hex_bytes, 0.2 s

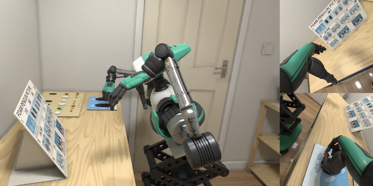R -156 525 1442, 0 100 -1, -3 -1 -100, 9, tips 17 30 106, 18 64 108, 7 44 66, -10 42 59, -21 41 54. L -19 288 775, -1 100 0, 99 1 13, 96, tips 15 12 123, 21 -106 124, 4 -106 125, -13 -107 122, -28 -104 102. Base. Camera 561, 2 29 96, 100 -7 0

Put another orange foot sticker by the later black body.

83B7D3826800800800FFF800800800800800800800800800800800800800800800800800800800800800000800800800800800800800800800800800800800800800800800800
